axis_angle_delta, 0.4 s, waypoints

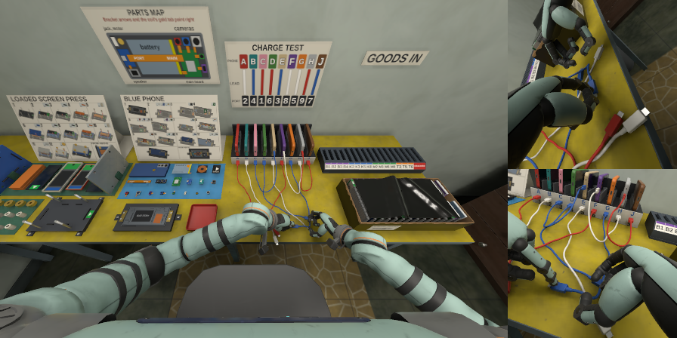R 313 -199 833, 7 57 -82, 99 -12 0, 10, tips 14 23 90, 14 56 92, 6 36 62. L 313 -94 818, 10 3 -99, -34 94 0, 0, tips 28 -66 79, 24 -92 102, 5 -34 54. Base. Head 0 49. Camera 97 -2 1442, 62 0 -79, 0 -100 0

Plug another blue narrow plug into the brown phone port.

right thumb: 0.0 0.0 -0.1; index: 0.0 0.0 0.0; middle: 0.0 0.0 0.0
left position: 0.2 0.0 -0.3; rotation: 0.94 -0.15 0.30 0.1; thumb: 0.0 0.0 0.0; index: 0.0 0.0 0.0; middle: 0.0 -0.1 0.0
base: 0.0 0.0 0.0
